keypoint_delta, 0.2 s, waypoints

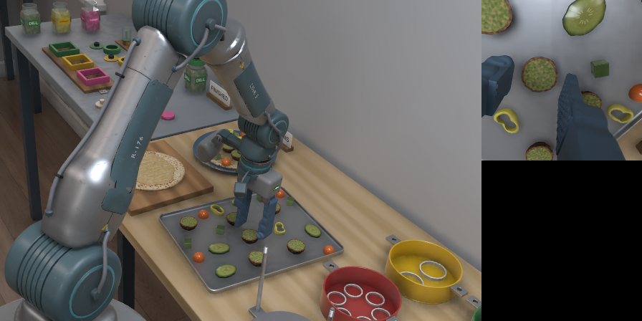R 79 822 1106, -7 100 5, -78 -8 62, 46. Base. Camera 868, 5 52 85, 100 -9 0

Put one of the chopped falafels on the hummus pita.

R501503499498500501498500501 B500500500
